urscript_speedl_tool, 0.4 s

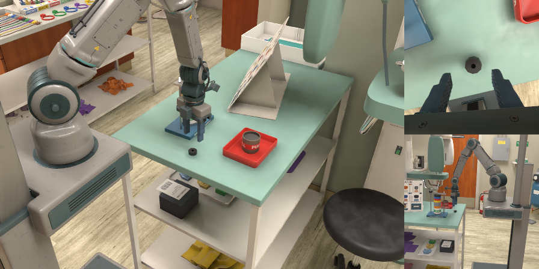R -25 739 1069, -1 100 -1, 72 1 -70, 52. Base. Camera 820, 0 57 82, 100 0 0

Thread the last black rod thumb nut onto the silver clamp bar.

speedl(in_tool([-0.011, 0.004, 0.039, 0.00, 0.03, -0.19]), a=5)
rq_move(135)
set_base([0.000, 0.000, 0.000])
